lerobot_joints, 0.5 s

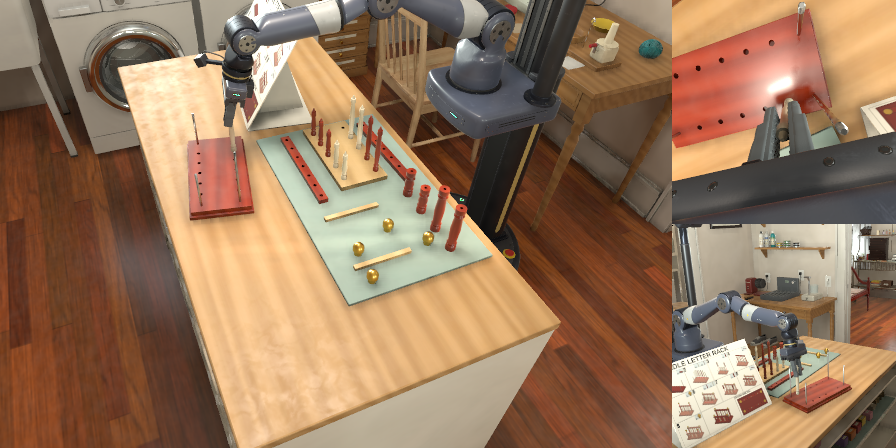R joints 1 75 19 -3 72 12, 790 -19 121, 23 -5 -97, -21 -98 0, 12. Torso joints 575. Base. Camera 1029 1100 891, -31 -63 -71, -91 41 4
{"j1.pos": 0.7, "j2.pos": 75.1, "j3.pos": 19.0, "j4.pos": -3.0, "j5.pos": 72.3, "j6.pos": 12.1, "grip.pos": 11, "t1.pos": 575.3, "forward.pos": 0.0, "left.pos": 0.0, "turn_left.pos": 0.0}

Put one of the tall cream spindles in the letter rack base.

{"j1.pos": 0.7, "j2.pos": 75.3, "j3.pos": 18.7, "j4.pos": -3.1, "j5.pos": 72.5, "j6.pos": 12.1, "grip.pos": 22, "t1.pos": 575.3, "forward.pos": 0.0, "left.pos": 0.1, "turn_left.pos": 0.0}
